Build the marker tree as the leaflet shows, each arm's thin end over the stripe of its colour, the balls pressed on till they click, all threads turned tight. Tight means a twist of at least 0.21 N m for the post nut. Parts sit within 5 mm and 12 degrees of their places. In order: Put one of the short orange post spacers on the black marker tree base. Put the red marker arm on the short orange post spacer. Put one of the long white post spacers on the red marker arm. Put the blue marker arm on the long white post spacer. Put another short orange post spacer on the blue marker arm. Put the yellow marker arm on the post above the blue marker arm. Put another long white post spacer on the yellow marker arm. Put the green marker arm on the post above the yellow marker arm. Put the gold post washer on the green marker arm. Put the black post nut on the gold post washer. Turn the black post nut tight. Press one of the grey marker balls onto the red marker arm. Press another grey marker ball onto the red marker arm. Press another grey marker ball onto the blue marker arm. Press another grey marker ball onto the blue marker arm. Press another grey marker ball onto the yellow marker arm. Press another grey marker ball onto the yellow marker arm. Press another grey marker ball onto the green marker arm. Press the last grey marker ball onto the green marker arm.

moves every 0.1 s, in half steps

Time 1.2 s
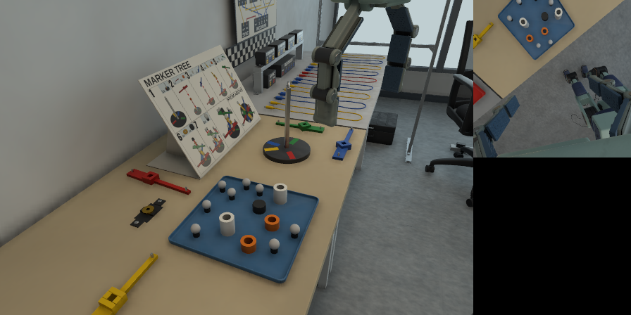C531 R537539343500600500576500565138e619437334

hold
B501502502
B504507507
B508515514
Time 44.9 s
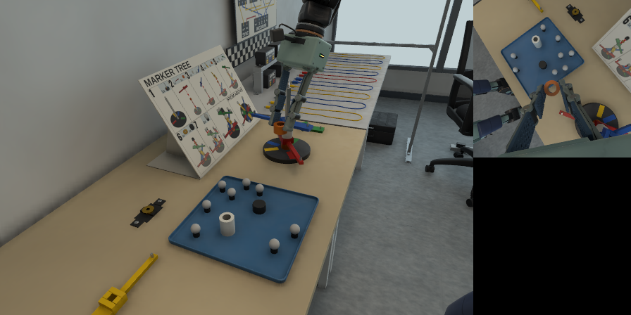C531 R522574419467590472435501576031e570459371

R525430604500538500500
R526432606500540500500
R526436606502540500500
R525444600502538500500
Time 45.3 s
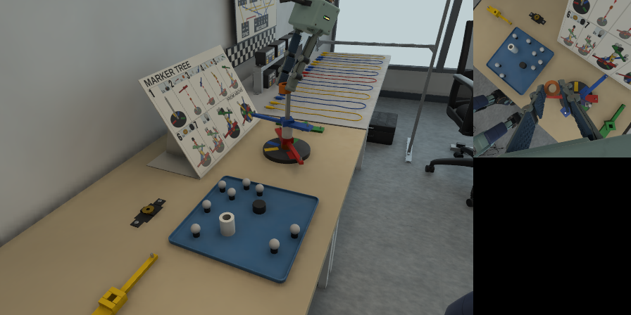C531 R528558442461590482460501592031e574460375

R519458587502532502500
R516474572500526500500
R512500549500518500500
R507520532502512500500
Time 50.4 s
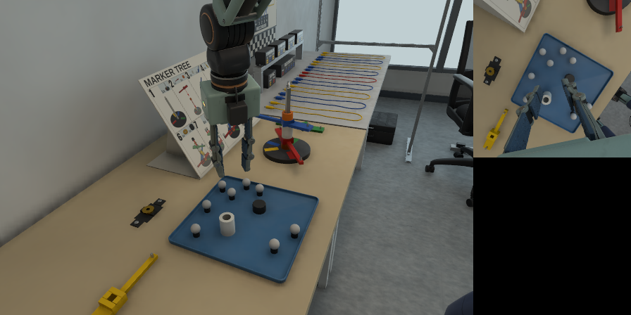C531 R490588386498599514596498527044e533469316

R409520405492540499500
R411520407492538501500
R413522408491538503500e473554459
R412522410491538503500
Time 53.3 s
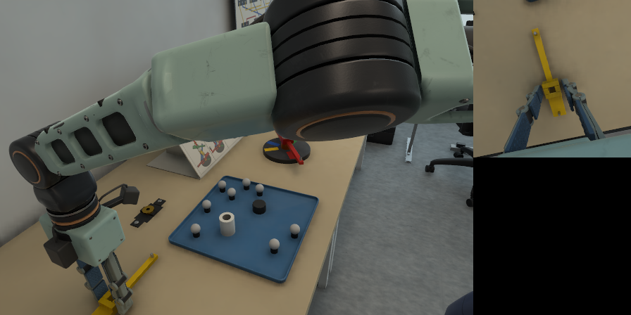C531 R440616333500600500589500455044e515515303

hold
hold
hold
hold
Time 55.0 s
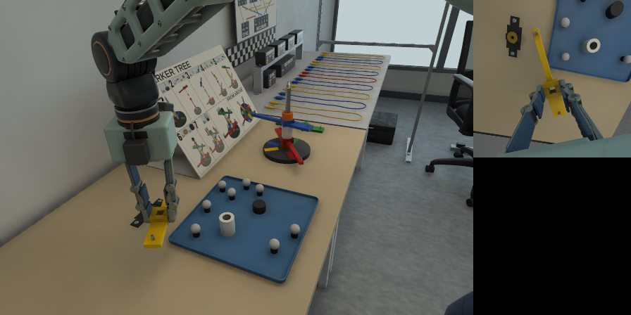C531 R461592363499600499600501505032e522486311

R574450600502450498500e524448549
R572450600500450498500e523456553
R572454598500452498500
R574454600500450498500
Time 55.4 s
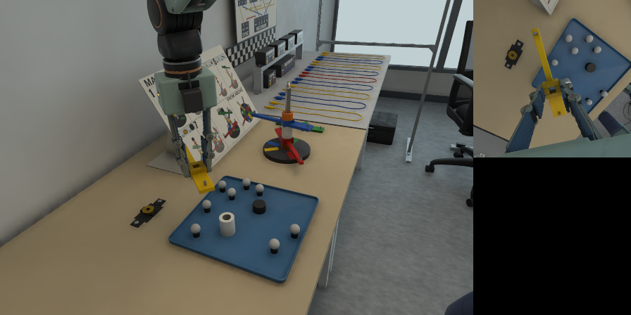C531 R477581384500600500591501541032e528475323

R574452600500450498500
R572452600500450498500e532470562
R572454598500450500500e530478560
R572456598500450500500
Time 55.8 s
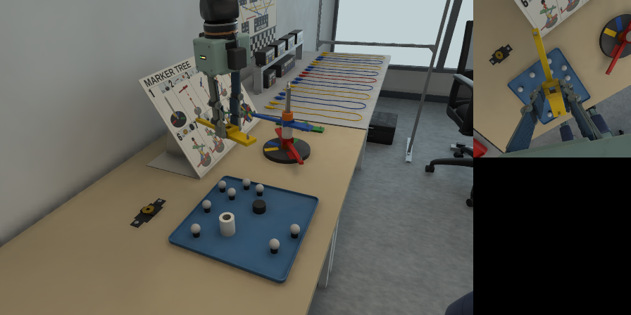C531 R493571406500600499569501572032e535468337

R574456600500450500500
R572458600502450500500
R572458600502450500500
R574458602502450500500e535504569
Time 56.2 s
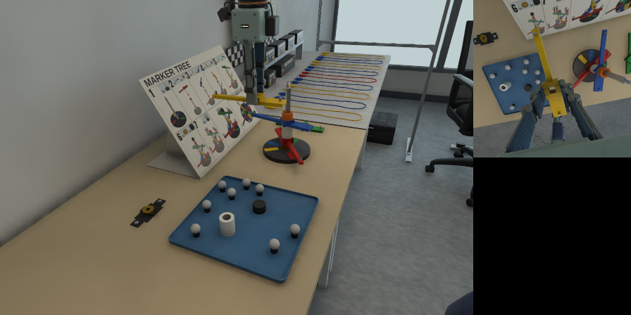C531 R508561429499600500537501593032e544466353

R574462600500450500500e532512571
R572468598500450500500
R566476589500456500500
R556486575502464500500
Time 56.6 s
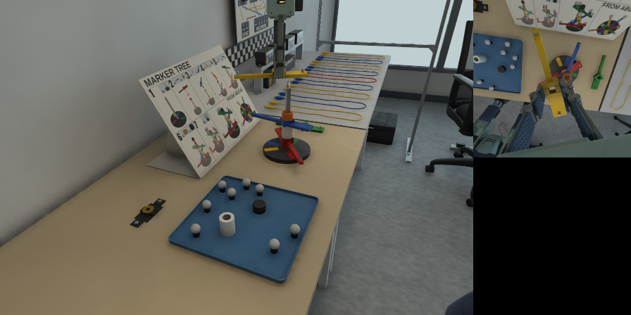C531 R524554450499600499502502600032e552469369

R541504556502472500500
R526520537502482500500
R511526518502490498500
R501522504
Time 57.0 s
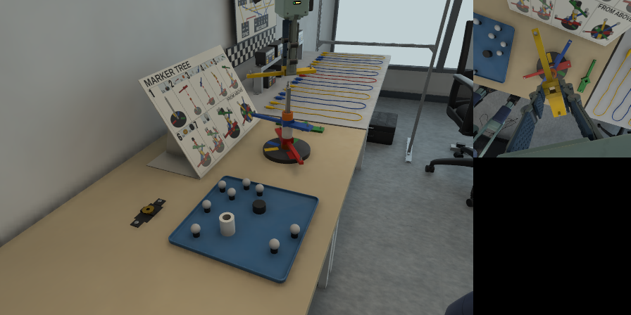C531 R530556459499600499487501599032e555473376

R500512500
R500504500
hold
hold
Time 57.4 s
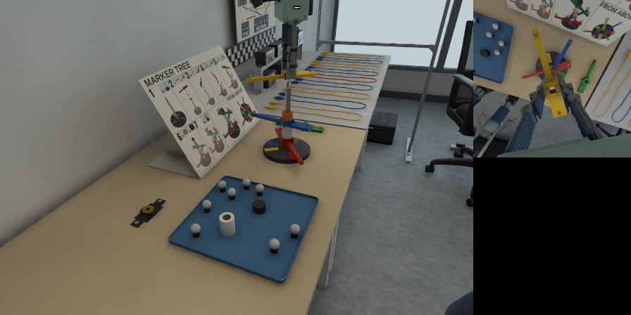C531 R530559459500600500486500599032e555474376

R500508500500500502500
R500518498
R502526500
R500530500
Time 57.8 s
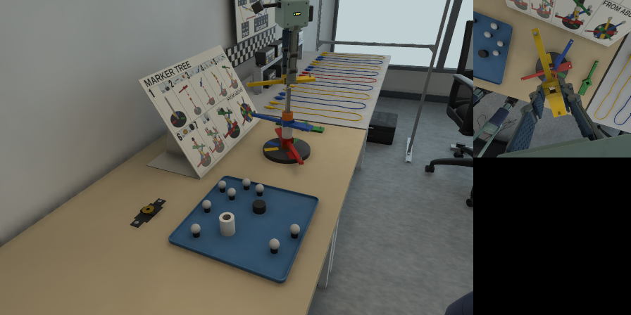C531 R530563459499600500486500599032e555474376

R500532500
R500534500e489514502
R500548500e487518504
R500562500e488520508
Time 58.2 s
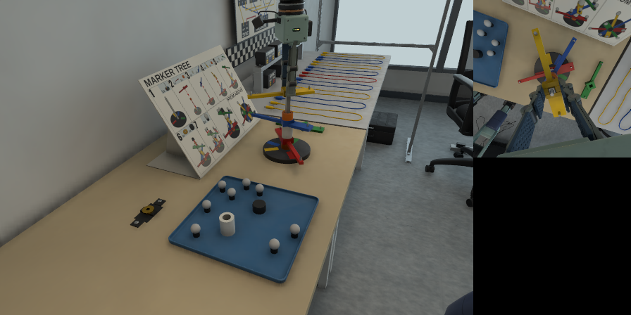C531 R530573459499600499486501599032e553478377

R500562500e490522508
R500554500
R500538500
R500522500500500502513
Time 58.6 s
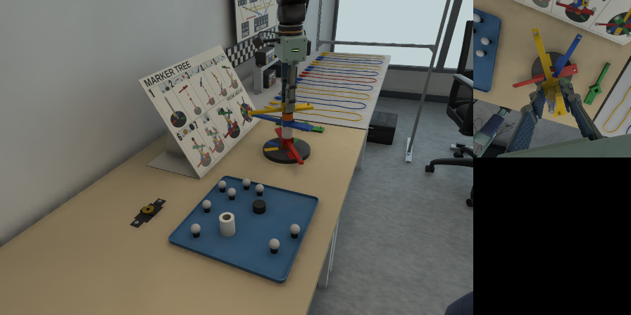C531 R530583459499600499486500599032e551482379

R500510500
R500506500
hold
hold
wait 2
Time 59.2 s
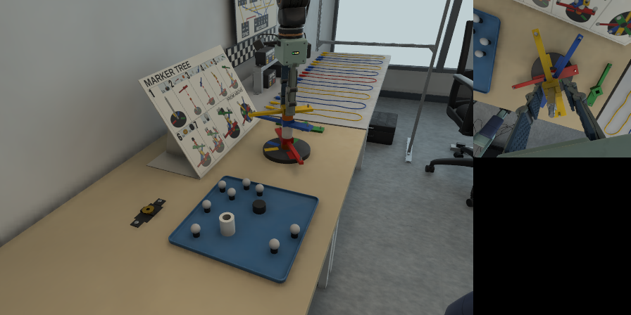C531 R530584459498600499486501599045e552483380

R500488500
R500474500
R496462499
R489458496500502500500
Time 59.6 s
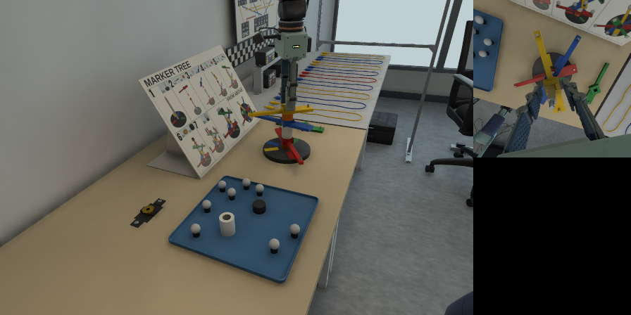C531 R530579459498600499486500599045e552480379

R473466491500504498500
R456480484500506498500
R439496465500510500500
R431506443500512500500
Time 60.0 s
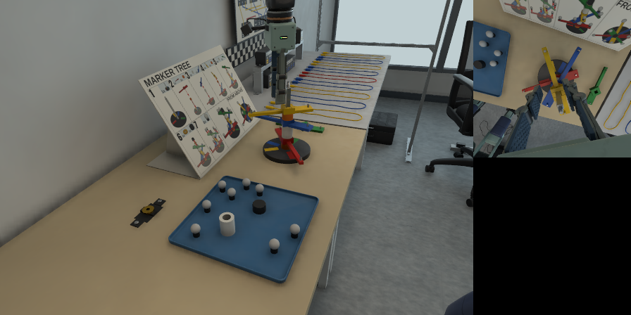C531 R521574455499600500491500600045e549479375

R429512417500514500500e458482440
R437518398500518500500e458474426
R444522389500520500500e467470421
R452524388498518500500e477472425
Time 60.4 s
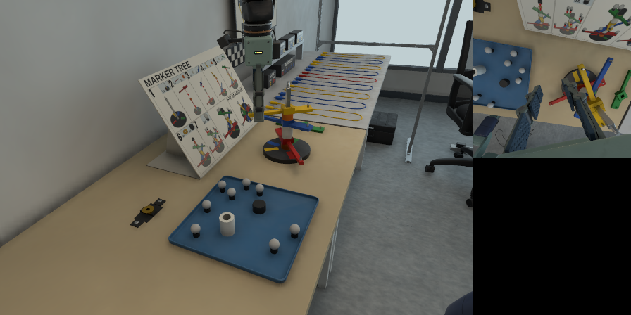C531 R509578437499600500502500600045e541474360

R457524387498516500500e479476425
R459524387498516500500
R459528383498518500500
R461528384500518498500
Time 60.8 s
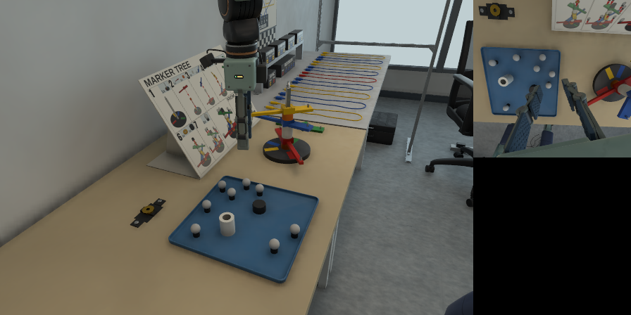C531 R498584409499600500517501599045e537469344

R463532384500518498500
R465532388498516500500e483500432
R469536397498514500500
R473542410498512500500
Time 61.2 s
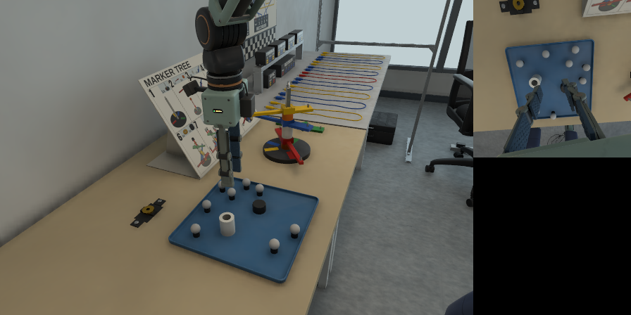C531 R491591384500600500529500596045e534468328

R480546438498510500500
R488546463500506500500
R495536481
R499524494
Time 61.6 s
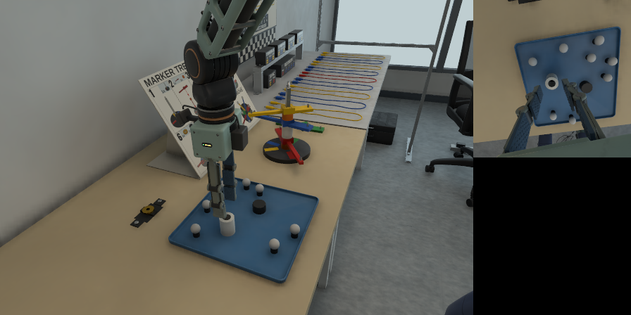C531 R488601374500600500534500594045e530472324

R500512500
hold
R500500500
hold
hold
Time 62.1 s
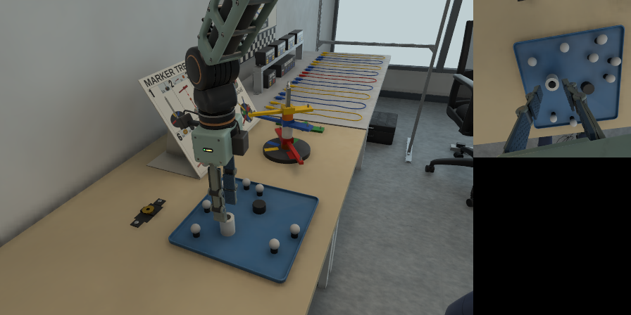C531 R488602374500600500534500594045e530473324

hold
R500510500
R500522500
R500536500
